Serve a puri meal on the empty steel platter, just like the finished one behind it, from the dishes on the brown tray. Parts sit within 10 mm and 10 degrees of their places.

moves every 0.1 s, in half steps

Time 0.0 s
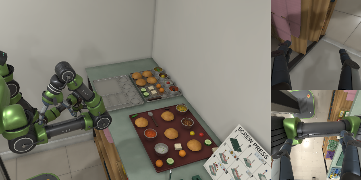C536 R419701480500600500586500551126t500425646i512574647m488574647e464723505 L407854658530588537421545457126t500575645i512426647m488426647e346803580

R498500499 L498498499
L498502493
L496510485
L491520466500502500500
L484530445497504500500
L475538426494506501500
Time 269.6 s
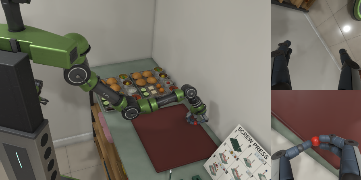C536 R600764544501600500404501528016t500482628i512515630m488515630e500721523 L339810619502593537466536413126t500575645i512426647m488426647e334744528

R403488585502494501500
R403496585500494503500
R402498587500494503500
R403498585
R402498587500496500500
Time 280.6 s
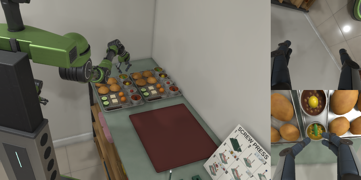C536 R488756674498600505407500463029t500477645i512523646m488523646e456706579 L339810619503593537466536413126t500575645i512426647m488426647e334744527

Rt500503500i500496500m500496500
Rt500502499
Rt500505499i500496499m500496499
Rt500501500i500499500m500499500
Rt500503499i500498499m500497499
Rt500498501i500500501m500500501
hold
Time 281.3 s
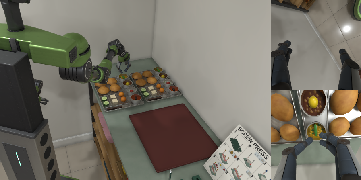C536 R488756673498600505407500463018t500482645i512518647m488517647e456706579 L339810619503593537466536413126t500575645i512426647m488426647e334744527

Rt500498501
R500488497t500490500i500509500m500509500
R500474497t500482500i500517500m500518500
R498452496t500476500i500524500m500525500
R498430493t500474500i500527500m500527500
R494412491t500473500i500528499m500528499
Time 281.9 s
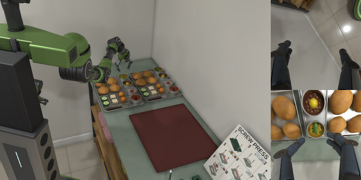C536 R488750673498600505407500463067t500457646i512541647m488541648e456706579 L339810619503593537466536413126t500575645i512426647m488426647e334744527

R492402484t500473500i500523500m500524500
R485402474t500479500i500524499m500524499
R476412459
R469434449t500493499
R467462445i500503500
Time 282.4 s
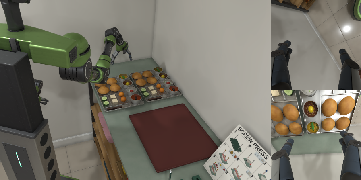C536 R484731667498600506407500463126t500427646i512573646m488573647e455707578 L339810619503593537466536413126t500575645i512426647m488426647e334744527

R469484449
R476496462t500499500
R486500475
R492500487
hold
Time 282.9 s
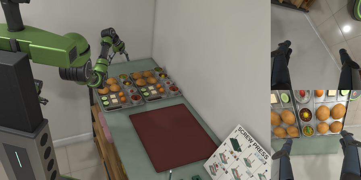C536 R480729660498600505407500463126t500425645i512574647m488574646e453713574 L339810619503593537466536413126t500575645i512426647m488426647e334744527

R500498497
hold
hold
hold
hold
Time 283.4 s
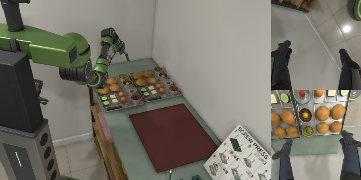C536 R480729660498600505407500463126t500425645i512574647m488574646e453713574 L339810619503593537466536413126t500575645i512426647m488426647e334744527

hold
hold
hold
hold
hold
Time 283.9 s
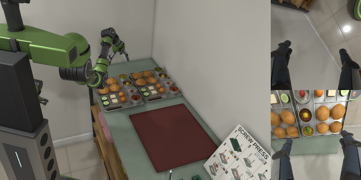C536 R480729660498600505407500463126t500425645i512574647m488574646e453713574 L339810619503593537466536413126t500575645i512426647m488426647e334744527

done
